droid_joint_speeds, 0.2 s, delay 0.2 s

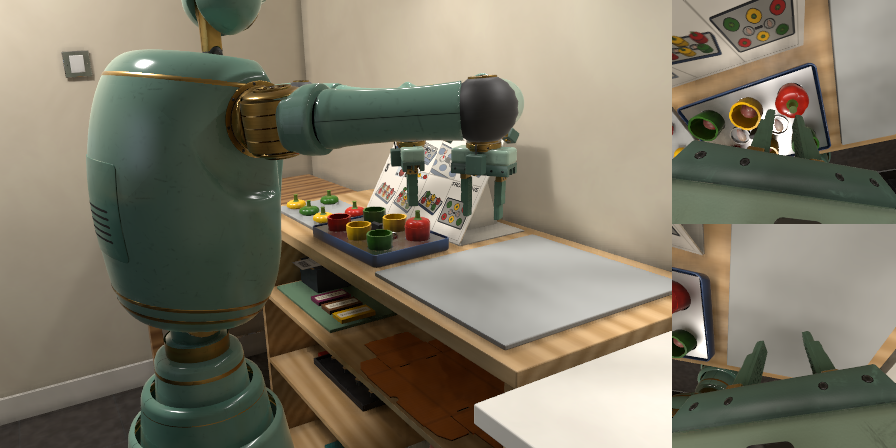R joints 106 61 -97 109 126 -106 62, 477 -308 932, -1 0 -100, 34 -94 -1, 51. L joints 99 -4 -91 71 123 -108 72, 502 -79 913, 1 1 -100, -60 -80 -1, 26. Torso joints 262. Base. Camera -380 -1092 1244, 53 80 -27, 82 -57 -6

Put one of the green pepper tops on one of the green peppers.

[-0.02, 0.00, 0.00, -0.01, -0.02, 0.02, -0.01, 0.54, -0.16, 0.91, 0.08, 0.87, -0.14, -0.03, -0.10, 0.72, 0.007, 0.000, 0.000, 0.00]
